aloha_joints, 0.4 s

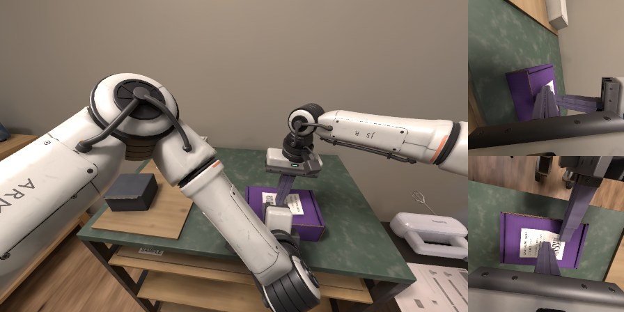R joints 98 19 -101 76 -78 81 53, 530 -69 968, 0 7 -100, -5 100 7, 0. L joints 107 -12 -126 110 -136 91 47, 491 -29 969, 88 8 -46, 47 -1 88, 0. Torso joints 388. Base. Camera 156 13 1375, 81 12 -57, 15 -99 0
[1.866, -0.203, -2.197, 1.926, -2.372, 1.586, 0.824, 0.00, 1.718, 0.330, -1.763, 1.323, -1.353, 1.407, 0.918, 0.00, 0.388, 0.000, 0.000, 0.000]

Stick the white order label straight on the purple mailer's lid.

[1.863, -0.203, -2.202, 1.928, -2.386, 1.590, 0.836, 0.11, 1.705, 0.328, -1.771, 1.316, -1.356, 1.401, 0.911, 0.00, 0.388, 0.000, 0.000, 0.000]
